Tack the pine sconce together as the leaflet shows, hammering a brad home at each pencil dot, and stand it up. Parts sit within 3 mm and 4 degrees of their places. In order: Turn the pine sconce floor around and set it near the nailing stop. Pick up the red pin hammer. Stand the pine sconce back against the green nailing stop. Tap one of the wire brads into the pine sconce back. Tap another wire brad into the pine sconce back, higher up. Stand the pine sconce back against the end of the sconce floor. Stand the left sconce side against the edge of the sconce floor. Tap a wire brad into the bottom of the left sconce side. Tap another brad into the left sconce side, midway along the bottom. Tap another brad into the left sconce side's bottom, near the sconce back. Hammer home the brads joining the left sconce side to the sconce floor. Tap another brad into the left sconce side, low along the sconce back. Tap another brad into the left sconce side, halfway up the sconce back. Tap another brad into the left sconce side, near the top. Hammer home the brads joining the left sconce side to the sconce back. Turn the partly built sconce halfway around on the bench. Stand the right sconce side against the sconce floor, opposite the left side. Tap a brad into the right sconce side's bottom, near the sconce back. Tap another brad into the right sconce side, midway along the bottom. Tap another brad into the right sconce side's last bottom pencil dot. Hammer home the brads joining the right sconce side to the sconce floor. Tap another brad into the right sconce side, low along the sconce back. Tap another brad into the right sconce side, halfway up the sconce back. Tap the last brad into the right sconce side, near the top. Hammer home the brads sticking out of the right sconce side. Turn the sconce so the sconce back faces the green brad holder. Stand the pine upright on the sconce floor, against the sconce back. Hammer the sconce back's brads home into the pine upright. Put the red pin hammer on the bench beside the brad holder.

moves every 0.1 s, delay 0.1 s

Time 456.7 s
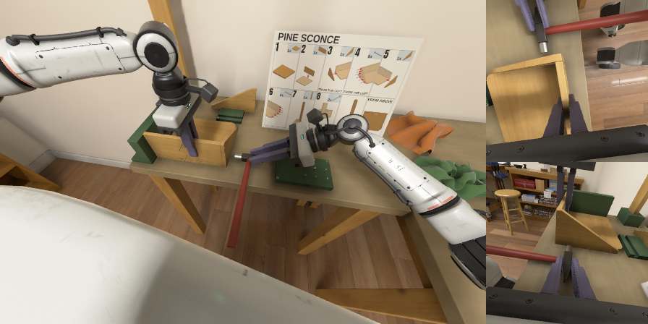C552 R508599331415551512514500599021e597572257 L463592330500600500482500402010e392528306 E520552

R510499499
hold
hold
R460500503
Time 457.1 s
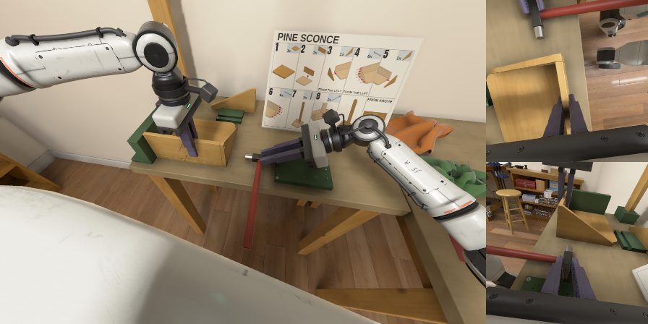C552 R514599331415551512514500599021e601572254 L463592330500600500482500402010e391528306 E520552

R432500504
R474499499
R499500500499500501500 L500499500500500500500
hold
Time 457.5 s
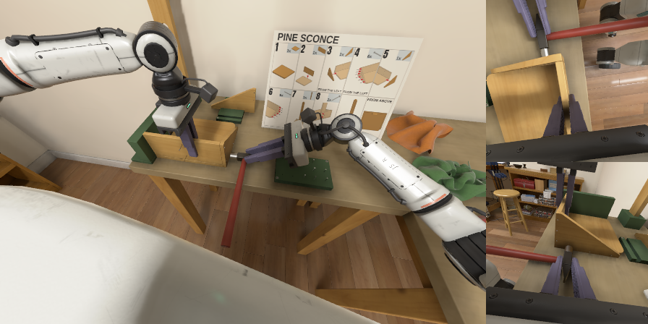C552 R501599332415551512514500599021e596572259 L463592330500600501482501402010e391528306 E520552

hold
hold
hold
R523499498500500500500 L498500500
R544499497 L497501500
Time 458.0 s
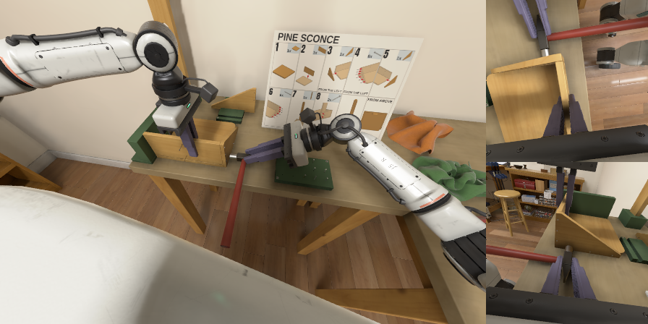C552 R502599331415551511514501599020e595572259 L463592330500600500482501402010e392528306 E520552

R534499498
R510499499
hold
hold
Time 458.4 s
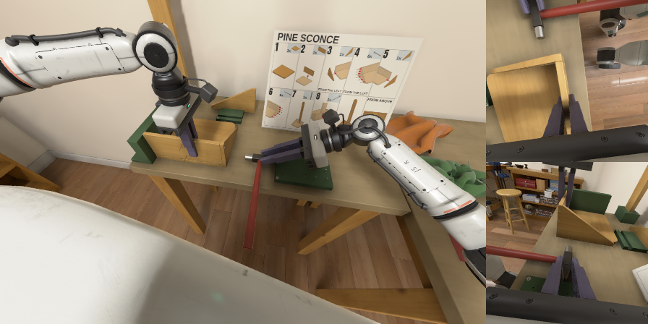C552 R514599331415551512514500599020e601572254 L463592330500600501482501402010e391528306 E520552

R479500500499500501500
R461501501500501502500
R465501501
R480500501
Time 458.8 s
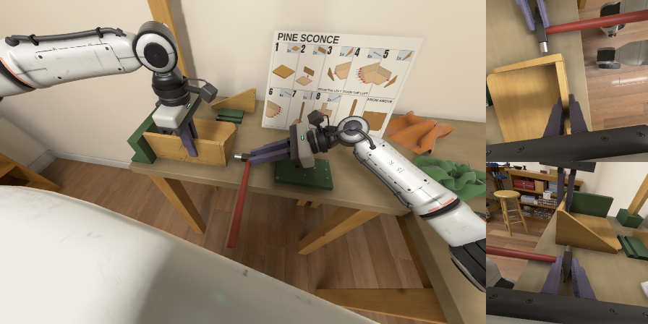C552 R503599331414550513515500599020e598573257 L463592330500600501482501402010e392528306 E520552

R486500501500500502500
R483499501500500503500
R478499501500500504500
R473498501501500505500
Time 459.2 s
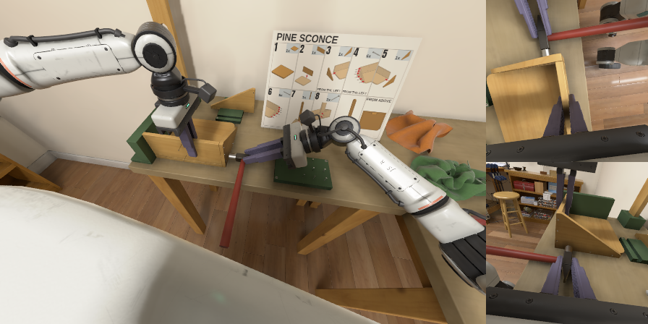C552 R500599332414550512514500599020e594573258 L462592330500600501482501402010e390528306 E520552

R472498501 L498501500
R471498501
L497501500
hold
hold
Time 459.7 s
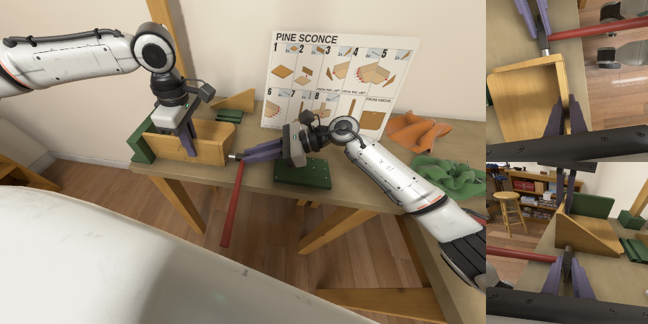C552 R500599332414549512514500599020e594573259 L462592330500600501482501402010e390528306 E520552

L497501500
R472498501 L498501500
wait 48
R475498500
R486499500500500502500
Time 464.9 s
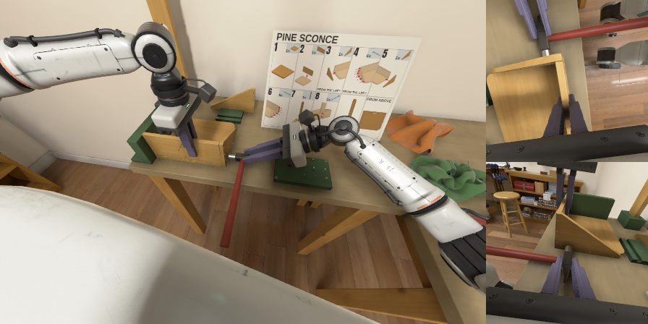C552 R500599332414549512514500599020e594573259 L462592330500600501482501402010e390528306 E520552

R501499499499500500500
R521495497499500500500
R538492496499500499500
R530493497 L497501501
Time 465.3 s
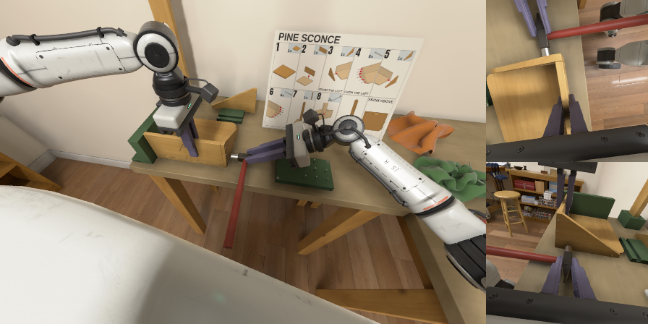C552 R505598331415550512514500599020e598573257 L464592329500600501481501402010e392528306 E520552

R511497498
R501499499
hold
R501497501
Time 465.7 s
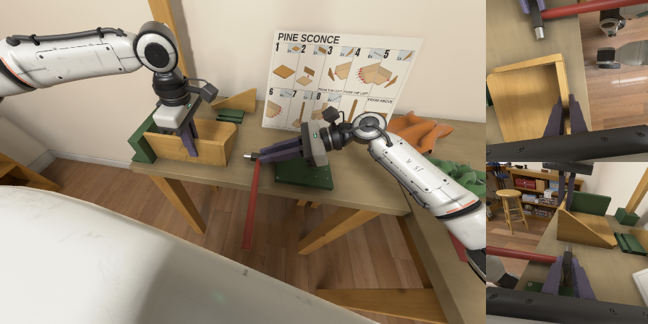C552 R513596330415551512514500599020e601571254 L463592330500600501482501402010e392528306 E520552

R509484502500501501500 L497501501
R521470504500502502500 L499501499500499500500
R536469508499501501500 L510501492500495500500
R547473511 L525501484500489500500
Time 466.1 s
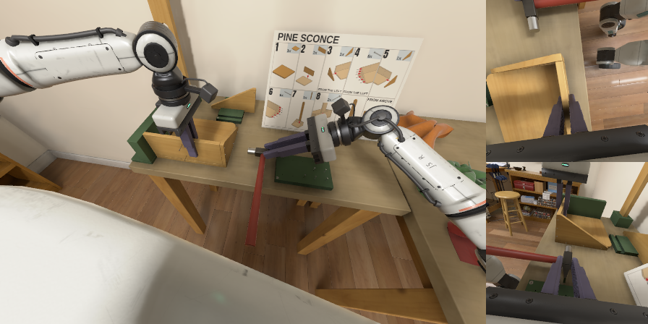C552 R517590331415550514516499599020e604568254 L463592329500600501482501402010e391528306 E520552

R553476513 L535500484500482500500
R554476513 L538500489499477499500
R553476513 L536500495499474499500e531493517
R549478512 L533500498500472499500
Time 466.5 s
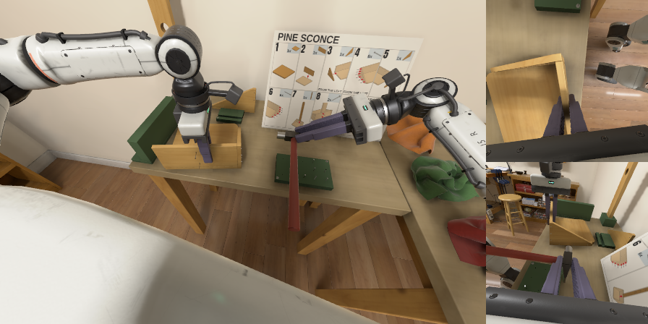C552 R540578337414550513515500599020e608560255 L476592324500600501508501400010e402527313 E520552

R530486508 L528500502500470499500
R509495503 L525500506500469499500
L521500511500469499500
L517500516500469499500
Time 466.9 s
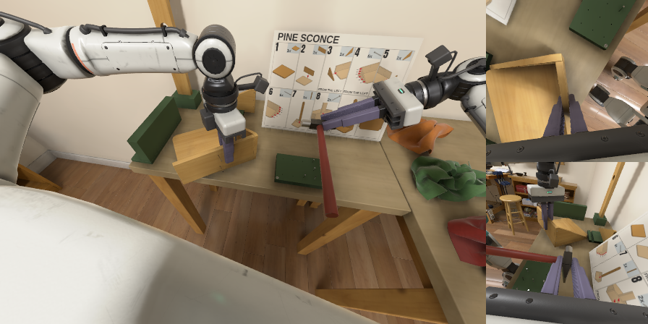C552 R553572340415550513516500599020e608554257 L489592324499600501551501414010e415525319 E520552

L513500520500469499500e511497503
L509500523500470499500e509496502
L506500525500470499500
L504500525500470499500
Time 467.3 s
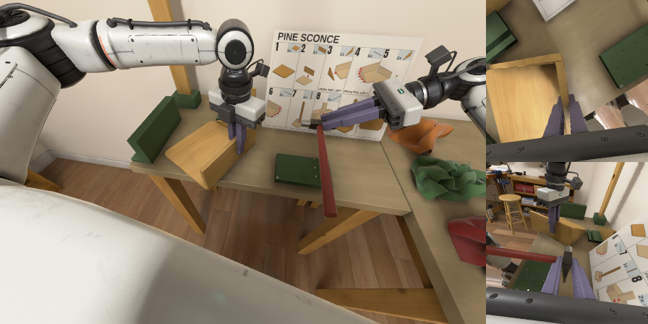C552 R553572340415550514516500599020e608554257 L495592333499600500584501446010e421523321 E520552

L500500525500470499500
L498500524501470499500
L495500523501469499500
L493500522501469499500e500498500
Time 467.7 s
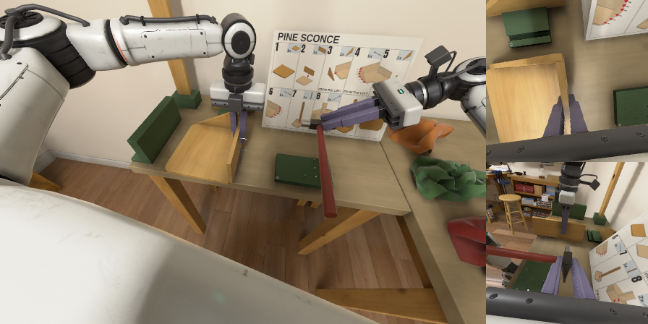C552 R553572340415550514516500599020e608554257 L496592344500600500599500490010e424524321 E520552

L490500522501470499500e496499499
L487500521501470499500e495499499
L484500521501469499500e494499499
L482500520501469499500e491500498
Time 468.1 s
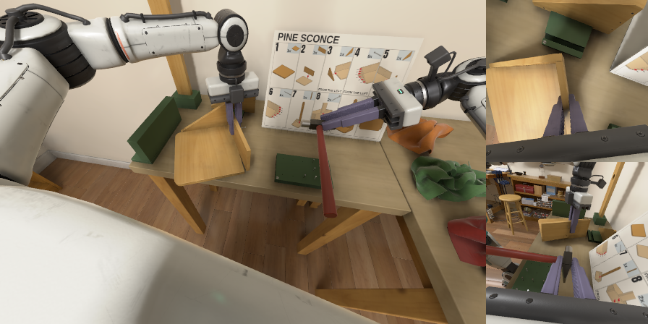C552 R553572340415550514516500599020e608554257 L491592354500600500593500536010e424524321 E520552

L479500519501470499500e490501498
L475500517500470500500e488502497
L471500516500471500500e486499496
L469500515501472499500
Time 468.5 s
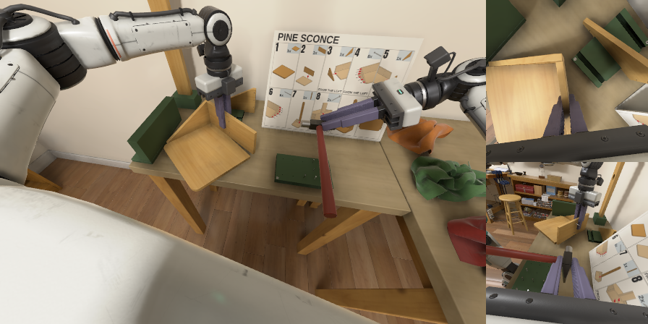C552 R553573340415550514516500599020e608554257 L482592362500600500567500574010e420524320 E520552

L468500512501475499500
L468500510501478500500
L471500507500480500500
L475500505500484500500
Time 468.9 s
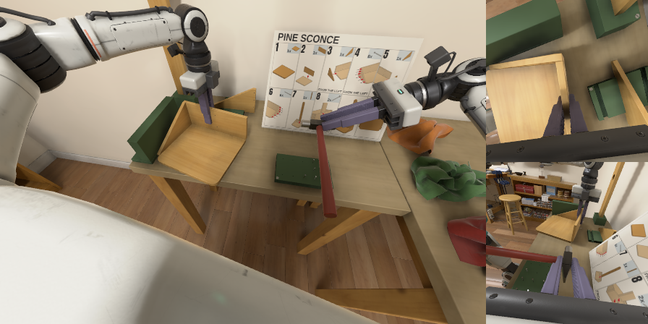C552 R553572340415550514516500599020e608554257 L468592368500600500534500594010e412524318 E520552

L483500503501491500500
L489500502
L492500502501499500500
L494500502
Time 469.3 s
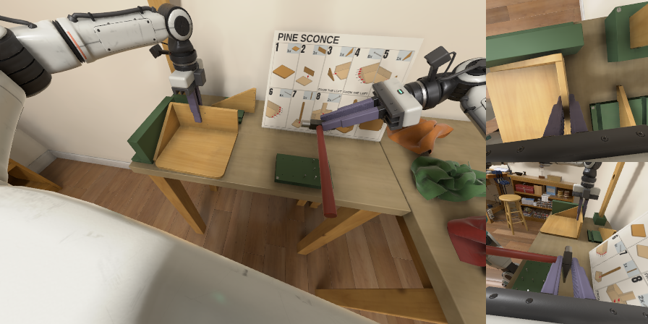C552 R553572340415550514516500599020e608554257 L460592369500600500519500598010e407525316 E520552

L496501501
hold
hold
L498502501500500500522
hold
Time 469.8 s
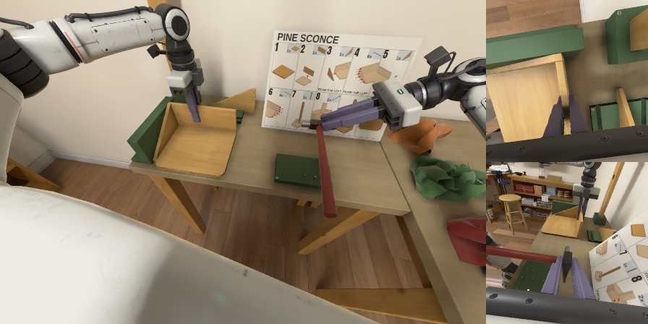C552 R553572340415550514516500599020e608554257 L459592369500600500519500598010e406525315 E520552

L499502500
hold
hold
L500500500
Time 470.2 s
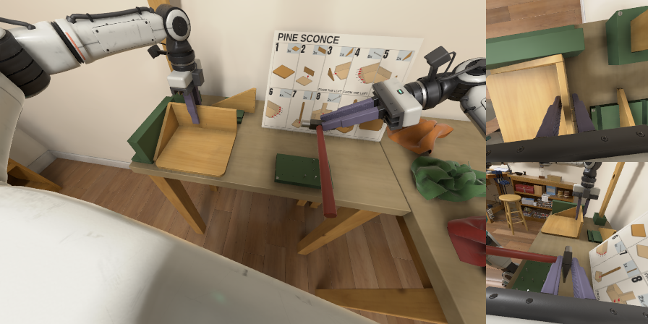C552 R553572340415550514516500599020e608554257 L459593369500600500518500598033e406525315 E520552

hold
hold
L500480500
L500461500500501500500e503483499
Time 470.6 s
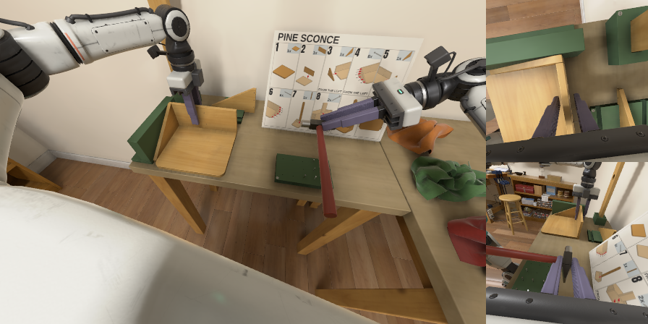C552 R553572340415550514516500599020e608554257 L458592369500600500518500598032e406525315 E520552

L502458500500505500500e505482499
L505466501500511500500e509485501
R500500500 L512478503500527501500
L518487505500542501500
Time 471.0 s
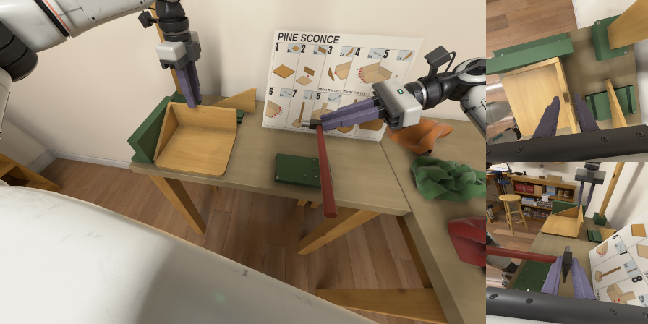C552 R553572340415550514516500599020e608554257 L460575370501600500532500595032e408518315 E520552

L521493506500549500500
L521495506500550500500
L521495506500549500500e522495506
L521496506500549500500
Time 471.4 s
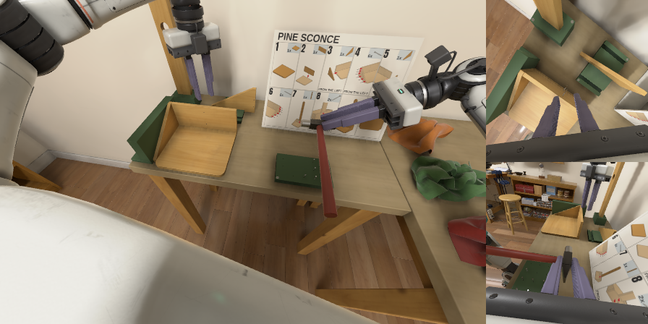C552 R553572340415550514516500599020e608554257 L469572372500600500588500548032e417518318 E520552

L521496506501550500500
L521498505501550500500
L521497505501549500500
L521498505500549500500e523498502
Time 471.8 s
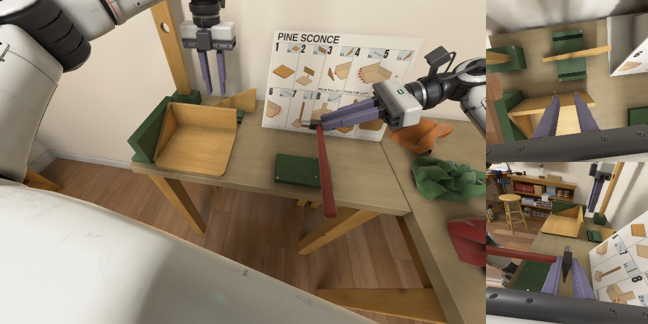C552 R553572340415550514516500599020e608554257 L479570375500600500597500474032e427517321 E520552

L521499505500550500500e525497502
L522499505501550500500e524499501
L522500504501550500500e524501501
L522500504501550500500e525501500
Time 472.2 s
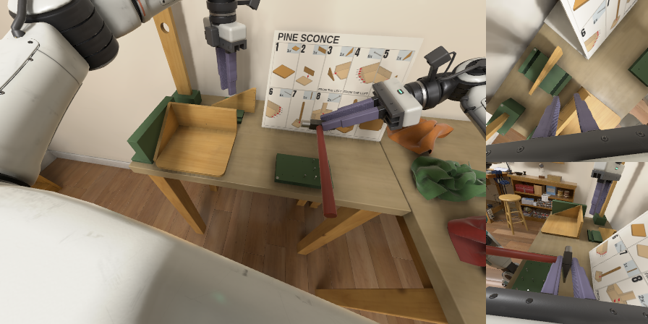C552 R553572340415550514516500599020e608554257 L488570377500600499552499415032e438517322 E520552

L521500505501550500500e527500499
L520500504501546500500
L512500502501528500500
L504500501500510500500
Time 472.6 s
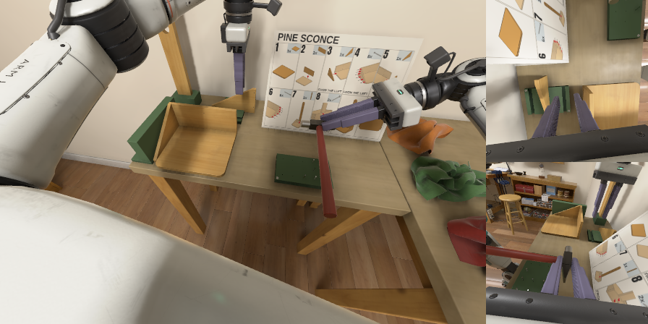C552 R553573340415550514516500599020e608554257 L497570379500600500485500401032e450517321 E520552

hold
hold
B501500500
B510500500
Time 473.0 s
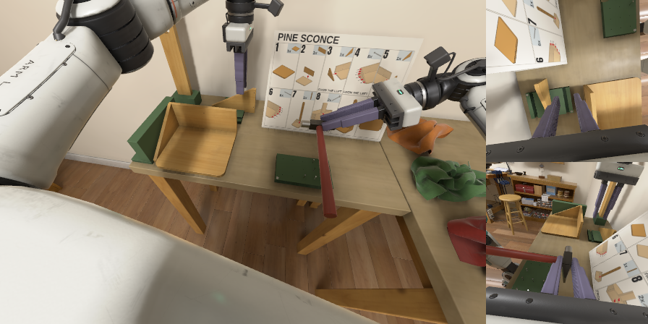C552 R553573340415550514516500599020e608554257 L498570379500600500481500402032e452517321 E520552

B524500500
B537500500
B541500500
B533500500
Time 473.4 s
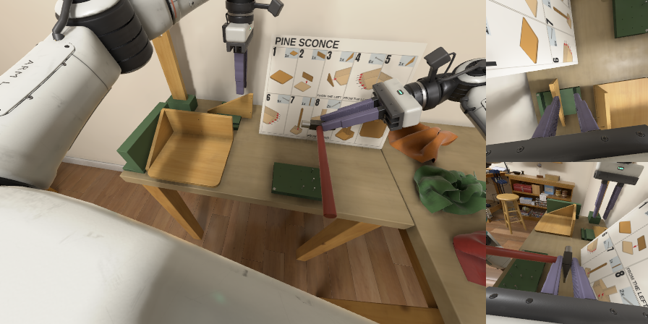C552 R553573340415550514516500599020e607554255 L498570379500600500481500402032e451517319 E520552

B517500500
hold
hold
hold
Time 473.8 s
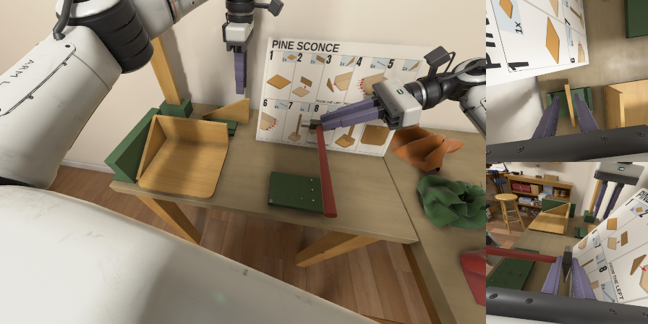C552 R553572340415550514516500599020e608554258 L498570379500600499481499402032e452517321 E520552

hold
hold
hold
L498512500
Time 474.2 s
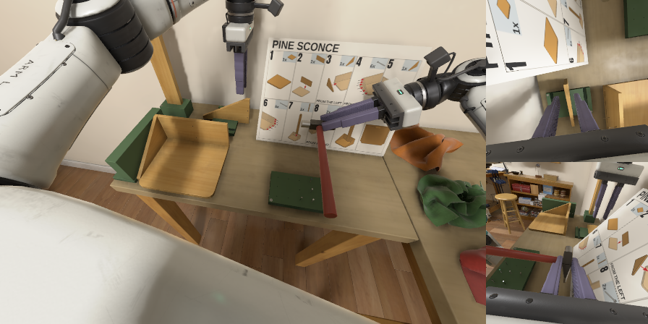C552 R553573340415550514516500599020e608554257 L498570379500600500481500402032e452517321 E520552

L496525500
L496527500
L498522500
L500519500
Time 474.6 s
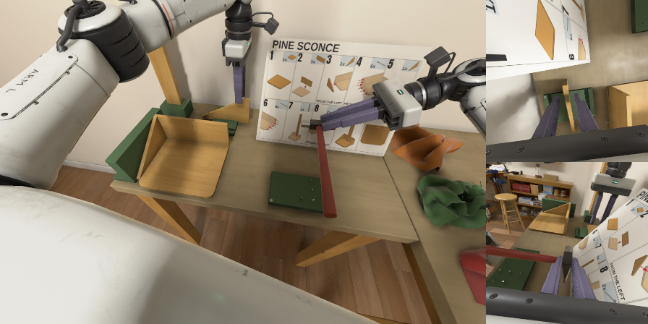C552 R553573340415550514516500599020e608554257 L496579379500600500481500402032e448521322 E520552

L500517500
L500510500
hold
hold
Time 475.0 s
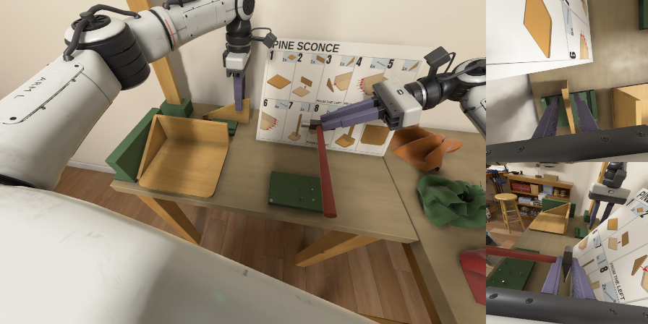C552 R553573340415550514516500599020e608554257 L496585379500600500481500402032e447525323 E520552

L500500500501499500468
hold
L499499500500500500500
L500499500
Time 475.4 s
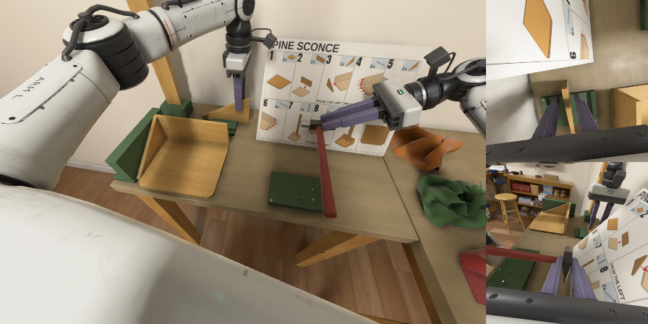C552 R553573340415550514516500599020e608554257 L496585379500600500482500402032e446525323 E520552

hold
hold
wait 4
L500487499
L499473498
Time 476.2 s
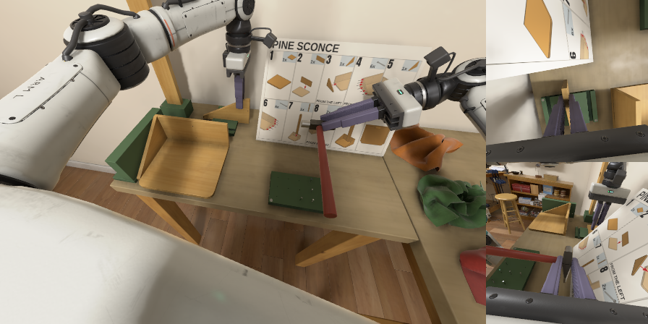C552 R553573340415550514516500599020e608554257 L496585379500600500482500402010e446525323 E520552

L497459492500498500500e498477497
L494452486500495500500
L493452483500492500500
L493459481499488500500
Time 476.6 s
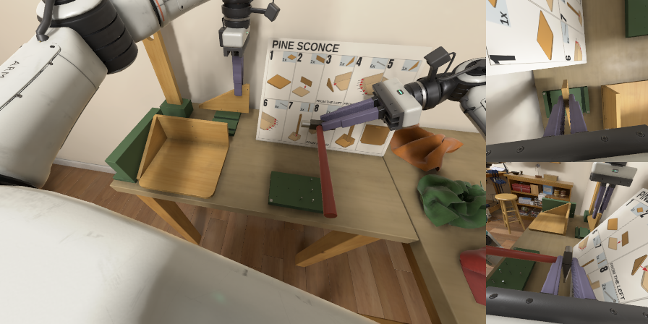C552 R553573340415550514516500599020e608554257 L495569376500600501486501401010e444517322 E520552

L493475477499476500500
L494490472499464500500e475493497
L494497471499459500500
L495500470499458500500
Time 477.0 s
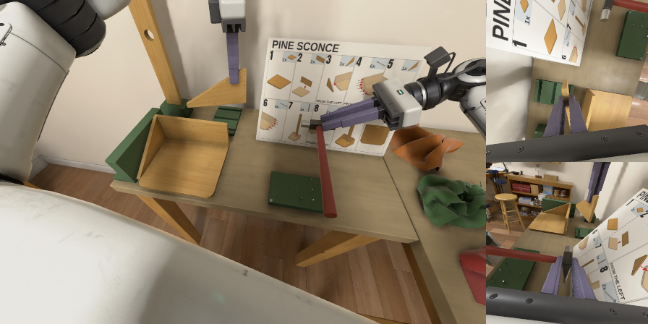C552 R553573340415550514516500599020e608554257 L492557366500600501521501402010e436511320 E520552

L497502470499459500500
L499503471499459500500e485497497
L501505471499459500500e488495496
L503509471499461500500e489498497
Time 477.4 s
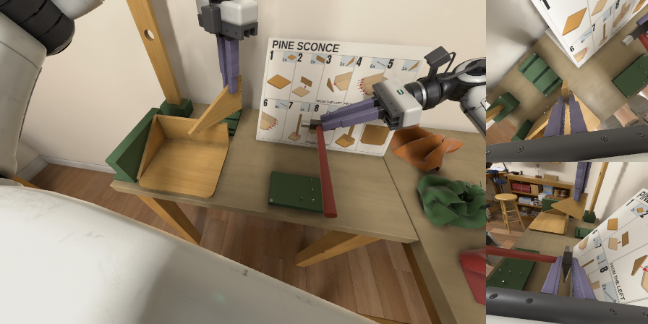C552 R553573340415550514516500599020e608554257 L491557353500600501575501434010e426510319 E520552

L501519476499469500500
L499531481499478500500
L497541487499487500500
L497545492499494500500
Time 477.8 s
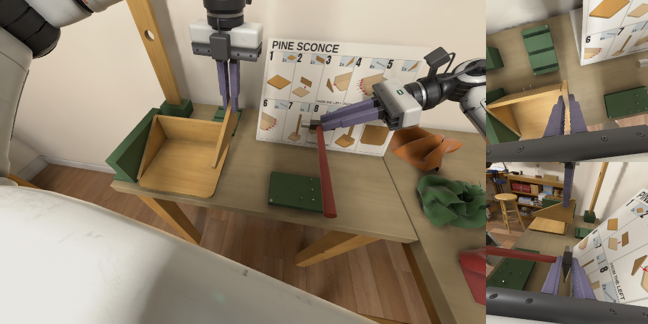C552 R553573340415550514516500599020e608554257 L491566342499600501597501476010e421512318 E520552

L497540495e491515501
L497531498
L498516499
hold
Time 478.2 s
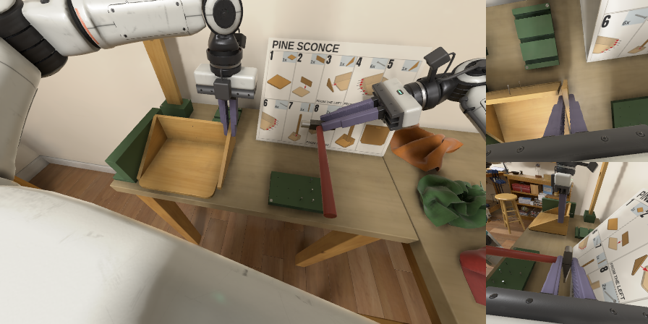C552 R553573340415550514516500599020e608554257 L490583339499600500598501482010e418519319 E520552

hold
hold
hold
L499503500
L497506501
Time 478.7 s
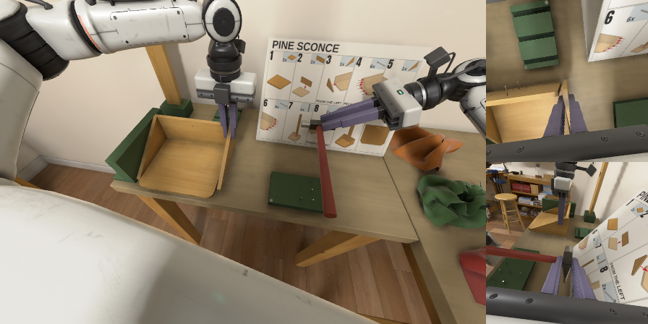C552 R553573340415550514516500599020e608554257 L489584339499600500598501481010e417520319 E520552

L496506501
L496503501
L496501501
L495500501
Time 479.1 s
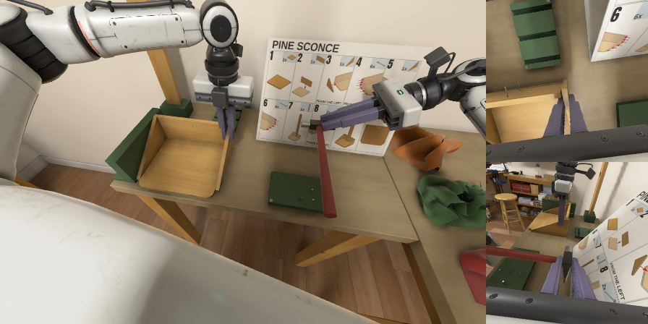C552 R553573340415550514516500599020e608554257 L488586340500600500598500481010e416521319 E520552

hold
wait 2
L499501500500500501520
hold
L500501500
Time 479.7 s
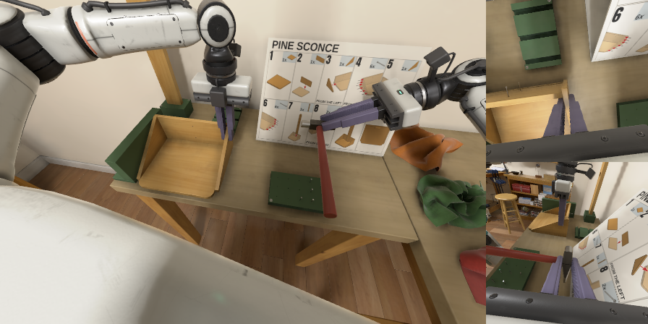C552 R553573340415550514516500599020e608554257 L487586340500600500598500482010e415521318 E520552

hold
L499501500500500500500
hold
hold
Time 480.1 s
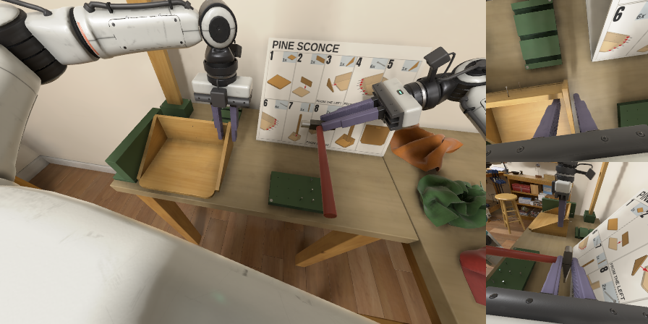C552 R553573340415550514516500599020e608554257 L487587340500600500598500482030e415521318 E520552

hold
L500485500
L500471499500501500500
L501470496500505500500
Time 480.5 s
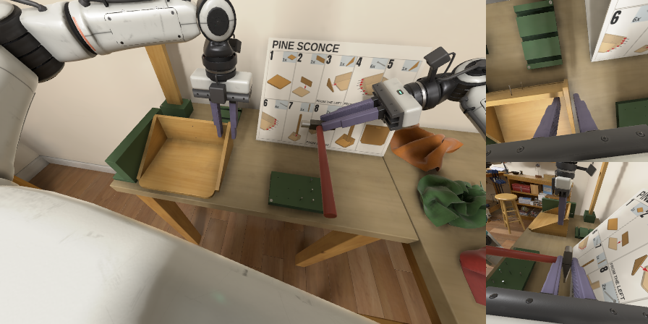C552 R553573340415550514516500599020e608554257 L487582340500600500598500482030e415520318 E520552

L501477493500510500500
L502485487500519500500
L502491481500527500500e499494498
L502494478500531500500
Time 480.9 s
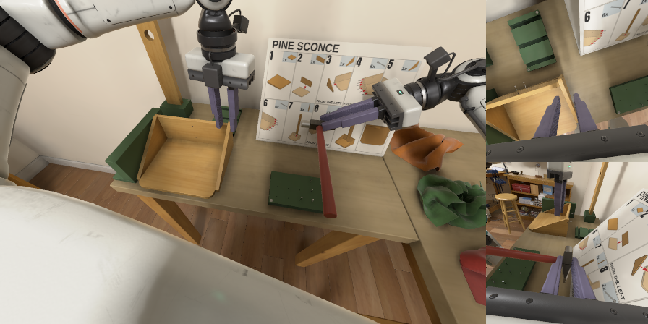C552 R553573340415550514516500599020e608554257 L488573335500600500592500460030e416516317 E520552

L502495478500531500500
L502496478500531500500
L502496478499531500500
L502496478499531501500
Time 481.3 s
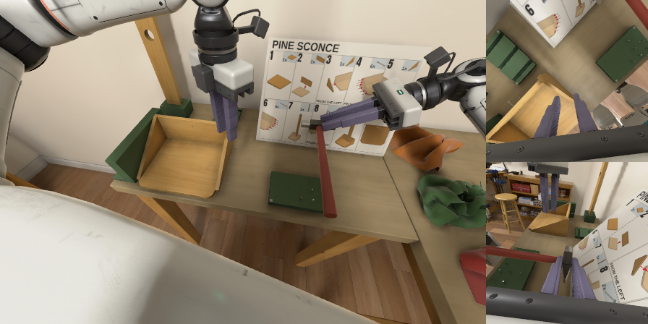C552 R553573340415550514516500599020e608554257 L489571326500600500563500422030e415516317 E520552

L502496480500529501500e503496500
L502497488500517500500
hold
L500500499499501500500
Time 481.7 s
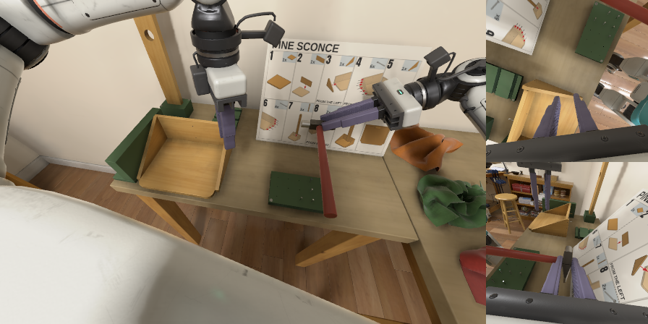C552 R553573340415550514516500599020e608554257 L490569319500600500533500406030e415515317 E520552

hold
hold
B498500500
B490500500
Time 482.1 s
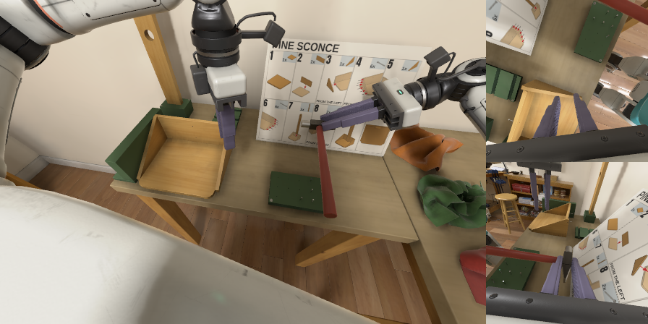C552 R553573340415550514516500599020e608554257 L490570319500600500533500406030e416515317 E520552

B476500500
B464500500
B462500500
B470500500
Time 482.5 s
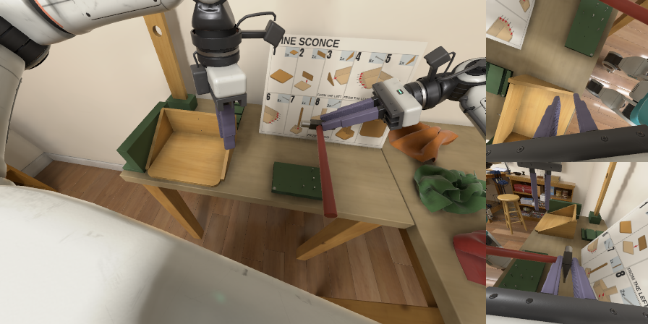C552 R553572340415550514516500599020e609554260 L490570319500600499533499406030e417515319 E520552

B486500500
hold
R501501502
hold
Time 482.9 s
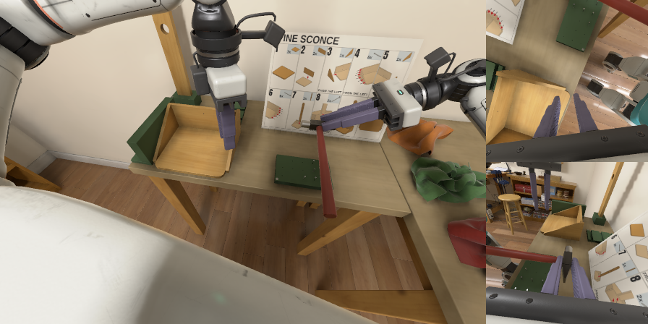C552 R553573340415550514516500599020e608554257 L490570319500600500533500406030e415515317 E520552

hold
hold
hold
hold
R482507505 L501499505500507500497
